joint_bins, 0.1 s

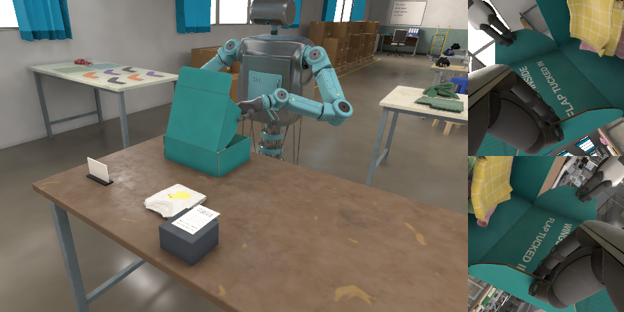R joints 41 42 -47 118 9 -34 -38, 584 -132 1009, 97 -10 -22, 10 99 0, 0, tips 15 32 124, 20 47 123, 4 46 125. L joints 40 41 -45 118 12 -35 -43, 585 129 1009, 97 9 -22, -10 100 0, 0, tips 15 -31 124, 20 -44 123, 5 -45 124. Torso joints 300. Base. Camera 1583 795 1395, -76 -51 -42, -57 82 3

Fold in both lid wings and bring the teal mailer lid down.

126 128 128 129 126 129 129 0 128 128 128 128 128 128 128 128 128 124 127 129 129 122 131 128 0 128 128 128 128 128 128 128 128 128 128 128 128 128
